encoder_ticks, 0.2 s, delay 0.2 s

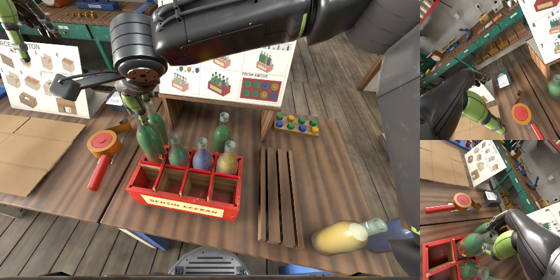R joints 121 -1 -103 96 85 -55 67, 412 171 294, 0 0 -100, 79 61 0, 18, tips 15 30 124, 24 64 126, 7 63 125, -10 43 56, -22 41 50. L joints 106 63 -70 87 80 -91 23, 522 388 416, 0 0 -100, -100 -1 0, 96, tips 15 12 123, 21 -106 124, 4 -106 125, -13 -107 122, -28 -104 102. Torso joints 458. Base. Head 0 52. Camera 99 4 600, 62 0 -79, 0 -100 0
3428,2034,872,3140,3018,1419,2814,18,15,30,124,24,64,126,7,63,125,-10,43,56,-22,41,50,3252,2766,1253,3041,2963,1016,2308,96,15,12,123,21,-106,124,4,-106,125,-13,-107,122,-28,-104,102,458,0,0,2048,2049,2635

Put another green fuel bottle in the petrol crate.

3308,2038,873,3180,2858,1392,2889,3,19,54,116,22,49,120,6,51,119,-10,42,56,-22,41,50,3252,2767,1254,3043,2964,1015,2308,96,15,12,123,21,-106,124,4,-106,125,-13,-107,122,-28,-104,102,458,0,0,2048,2048,2634
